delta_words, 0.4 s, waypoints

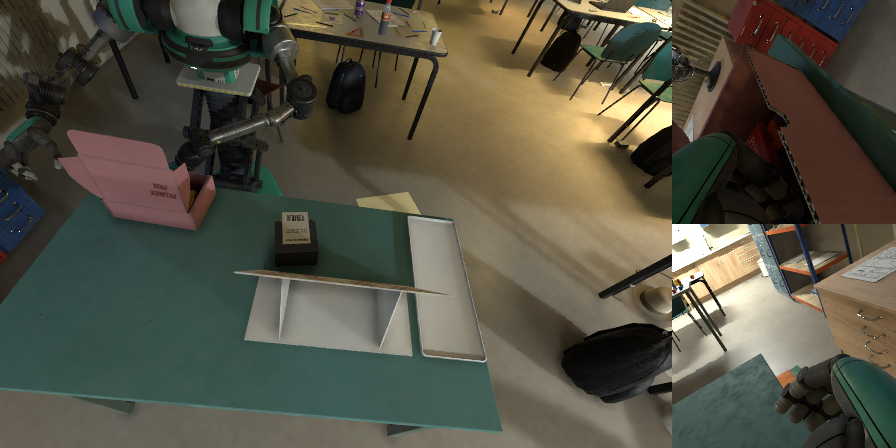R -654 595 571, 60 52 -61, -71 0 -70, 43, tips 15 19 124, 21 77 125, 4 78 125, -12 78 122, -27 80 110. L -413 747 641, -4 93 -37, 99 0 -11, 0, tips 14 -41 123, 21 -50 125, 4 -52 125, -13 -51 122, -28 -53 109. Base. Camera 1557, 10 78 62, 99 -13 0

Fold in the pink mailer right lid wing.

R right 36 down 2 away 18 ccw 15 open 6t501494501i500500500r500500500l500500500 L right 3 down 7 near 1 tipaway 0t501498499i500499501m500500500r500500500 B500500500
